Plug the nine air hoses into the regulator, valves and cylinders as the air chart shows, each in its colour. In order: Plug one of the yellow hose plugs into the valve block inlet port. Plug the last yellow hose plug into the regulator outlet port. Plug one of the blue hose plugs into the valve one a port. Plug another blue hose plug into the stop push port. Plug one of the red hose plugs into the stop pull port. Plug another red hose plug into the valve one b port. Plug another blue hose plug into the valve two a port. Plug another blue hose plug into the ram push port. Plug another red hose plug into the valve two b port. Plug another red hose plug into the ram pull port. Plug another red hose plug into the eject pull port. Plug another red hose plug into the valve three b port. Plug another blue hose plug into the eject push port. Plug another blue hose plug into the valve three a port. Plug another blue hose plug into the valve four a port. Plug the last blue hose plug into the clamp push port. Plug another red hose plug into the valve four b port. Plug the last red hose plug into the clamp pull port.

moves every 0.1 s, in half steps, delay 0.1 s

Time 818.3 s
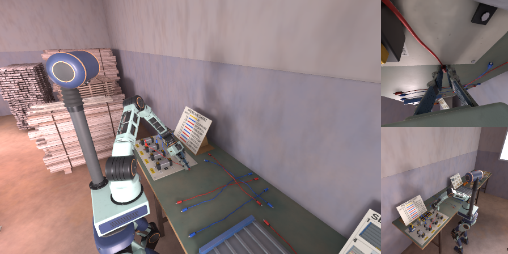C526 R492700499552576462559500581013e422578482

hold
hold
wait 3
R501484503504500505500
R499466502507502512500
R499454502514504519500
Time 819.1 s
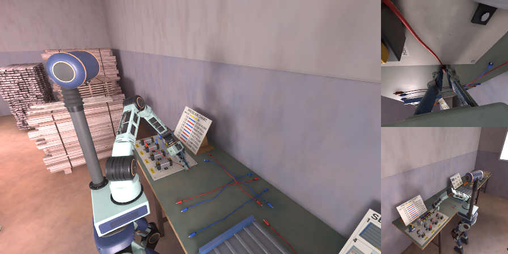C526 R492698500551578463559500581012e424574479

R496454507520508525500
R494448513520510527500
R492438516520510527500
R487426525520510527500
R482416536522510526500e526454441
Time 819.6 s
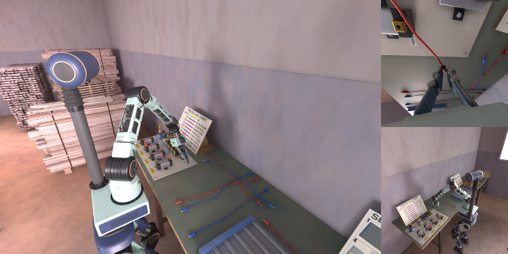C526 R491683503529593475565500576012e437557463

R475418550522510526500
R466426564523508527500
R462440571525504528500
R459450576525502528500
R455460581526500526500
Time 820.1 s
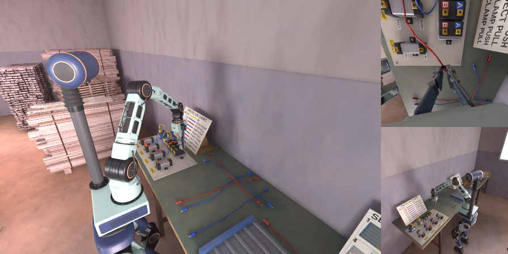C526 R482664518504600495569501572012e442551454

R455466585526498526500
R454472582526498526500
R454476582527498529500
R456482579527498529500e526516512
R460490574526498526500e526518512
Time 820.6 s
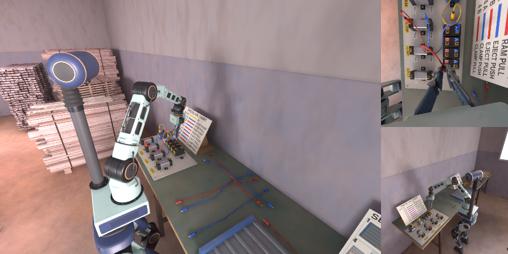C526 R470655540479596518568501573012e449554455

R460502567526500526500e532520509
R465514558526502526500e539524506
R471536548527504529500e548528507
R476554541527508529500e554536508
R480564542526510526500e558542509
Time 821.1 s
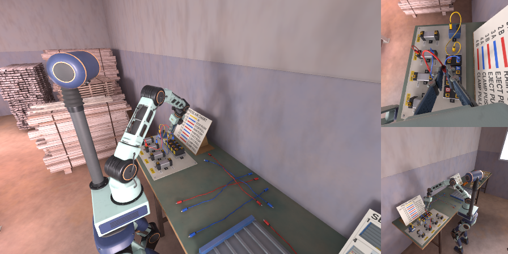C526 R460659557457581540569501573012e460562458

R483566541524512522500e560550510
R487554535518510516500e552546507
R490540522512508510500
R495522511506506506500
R497512505503502502500
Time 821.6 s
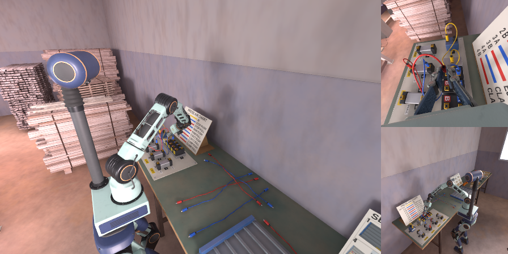C526 R456672566449565556575501567012e471572460

hold
R498504499500500500500
hold
hold
hold
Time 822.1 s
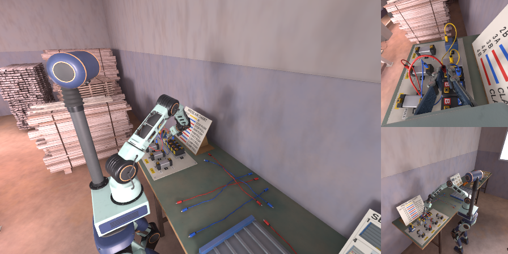C526 R456673566449565557575500566012e472572460

R507502497
R512504496
R514510497
R508516498
R503518499
R499516502
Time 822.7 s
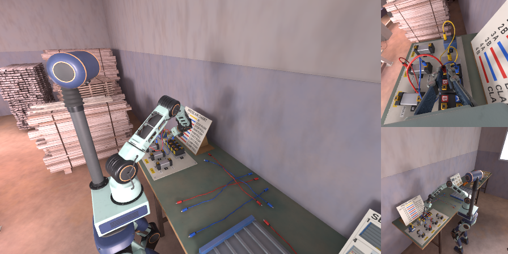C526 R459675565449565557575501566012e474575461

R494512501
R490508501
R490502501
R490500501
R494500501
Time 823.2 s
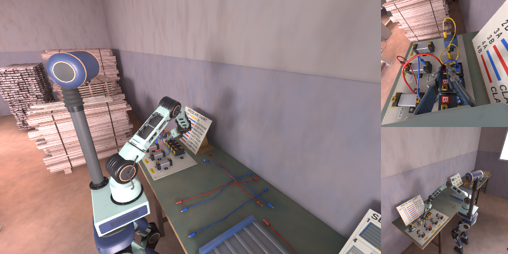C526 R457677566449565557575500566012e474575461

R497502501
R497506501499500502500
R498510499
R500512500
R499514497
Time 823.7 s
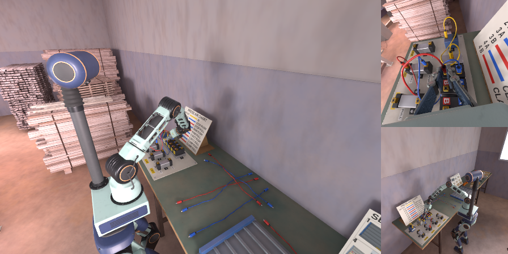C526 R456678566449564557575501566012e474576462

R499512497
hold
hold
R499516497
R499520497
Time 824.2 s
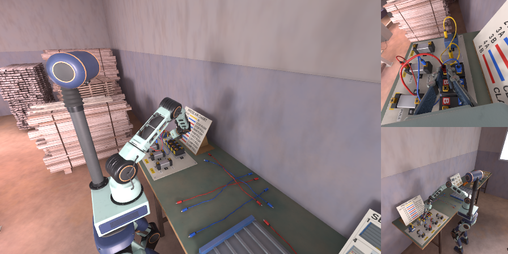C526 R456679566449564558575501566012e475577462

R499524497
R499526497
R498528496
R498530496
R498524496
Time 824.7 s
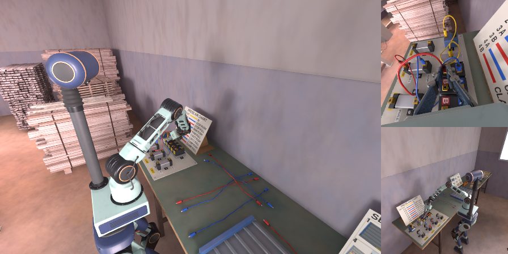C526 R456681566449563558575500566012e476578462

hold
hold
R499512497
R501504498
R500498500
R500494500
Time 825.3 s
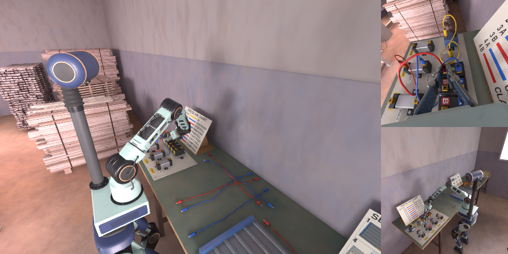C526 R456681566449564557575501566012e475578462

hold
hold
R500498500500500500510
R500500500500500500509
hold
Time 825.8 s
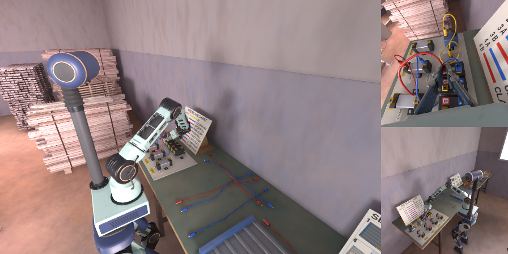C526 R456680566449565557575501566019e474577462

R504500498
R513486487
R521466475498502499500
R518434476492512495500
R509410482484520488500e420410473
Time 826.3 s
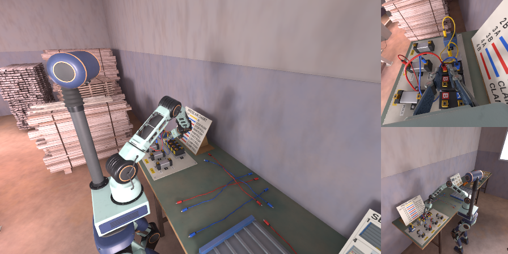C526 R460673562452567557578502563021e472570458

R506400480479524484500e397406472
R511402472476526485507
R521414456475526487500
R526428441474524485500
R532446423473524487500
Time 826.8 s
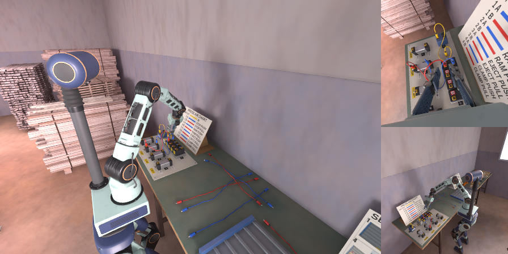C526 R464649552475583550590501543028e448549447

R539462409472526489500
R542482405470526491500
R539498406472526492500
R538512408471526493500
R538516408470526495500
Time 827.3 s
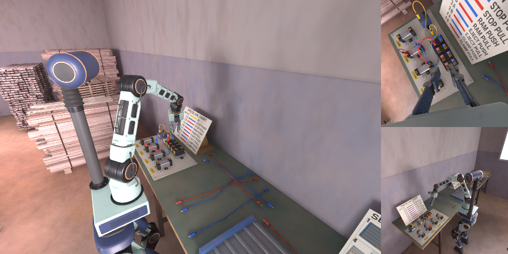C526 R474645527493595531598501520028e438542437

R538522411469526497500
R537528409469526497500
R536532411469526497500
R535534408469526499500
R534536410470526502500e506508520
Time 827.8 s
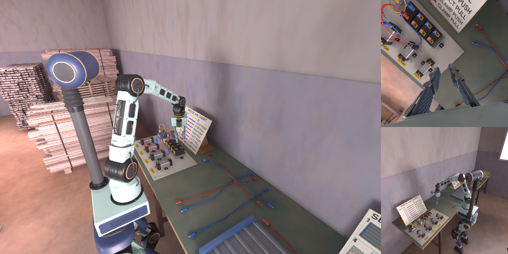C526 R484651503499600506600501496028e438542436

R534536410470526502500
R530536412472526503500
R531538411471526505500
R530538412471526508500
R528538411473526509500
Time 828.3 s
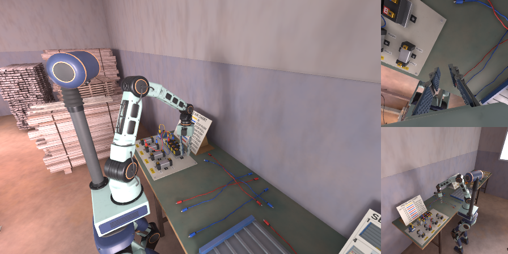C526 R492661479493598480596501471028e443545443

R525538409473526509500
R522536410475526510500
R521538409474526512500
R519540408475526513500e547538535
R516540405477526514500e549542531
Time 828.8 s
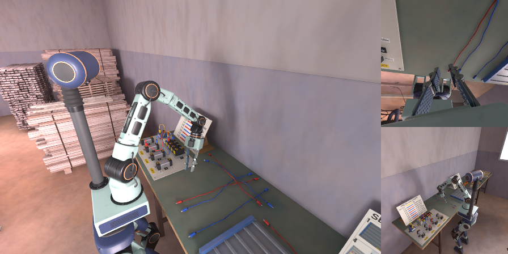C526 R498672454476589462585501448028e454553451

R512538408477526514500
R510540407479526515500
R508540410479526518500
R505540418481526519500
R505538429481526519500
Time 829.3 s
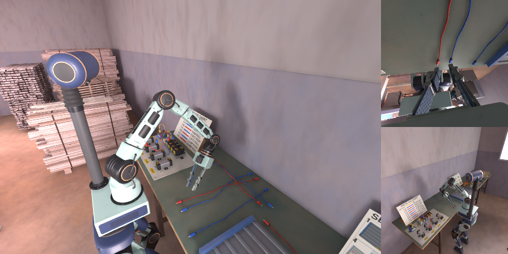C526 R501682430452575455569501428028e472568455

R505532444482524517500
R503526462486520515500
R500516481492512509500
R502506494498506503500
R500500500
